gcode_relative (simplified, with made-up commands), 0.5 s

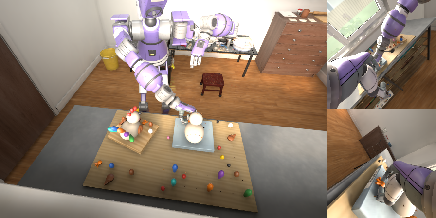R 649 185 33, 43 18 -88, 2 98 21, 6, tips 18 30 106, 19 59 107, 7 44 68, -10 41 60. L 398 229 228, 0 0 -100, -88 48 0, 26, tips 17 -18 106, 16 -75 108, 6 -43 74, -10 -40 66. Base. Camera 1204 -1 728, -69 5 -72, 7 100 0

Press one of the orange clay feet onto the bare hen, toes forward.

T1 G91 G1 X-0.1 Y-0.6 Z7.8 A0.0 B0.0 C0.0 S1.4
T1 M100 (thumb) 0.0 1.3 -0.9
T1 M100 (index) 0.0 -1.0 -0.2
T1 M100 (middle) 0.0 0.0 -3.1
T1 M100 (ring) 0.0 1.3 -2.3
T2 G91 G1 X0.0 Y0.0 Z0.0 A0.0 B0.0 C0.0 S26.3
